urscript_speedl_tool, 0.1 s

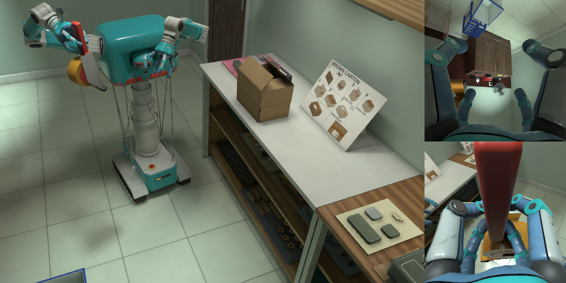R -474 588 1329, 79 36 -49, -57 71 -40, 27, tips 0 -18 123, 22 0 122, 0 23 123, -19 0 122. L -224 771 1485, -33 76 -55, 89 45 9, 90, tips 0 51 123, 52 0 124, 0 -52 123, -51 0 124. Base. Camera 1112, 1 61 79, 100 -2 0

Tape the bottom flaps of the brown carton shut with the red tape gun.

speedl(in_tool([0.001, -0.001, 0.006, 0.03, -0.03, -0.01]), a=5) # right
rq_move(231) # right
set_thumb([0.000, 0.000, 0.000]) # right
set_index([0.000, 0.000, 0.000]) # right
set_middle([0.000, 0.000, 0.000]) # right
set_ring([0.000, 0.000, 0.000]) # right
speedl(in_tool([-0.002, 0.003, 0.001, 0.00, 0.00, 0.00]), a=5) # left
rq_move(74) # left
set_thumb([0.000, 0.000, 0.000]) # left
set_index([0.000, 0.000, 0.000]) # left
set_middle([0.000, 0.000, 0.000]) # left
set_ring([0.000, 0.000, 0.000]) # left
set_base([0.061, -0.023, 0.50])
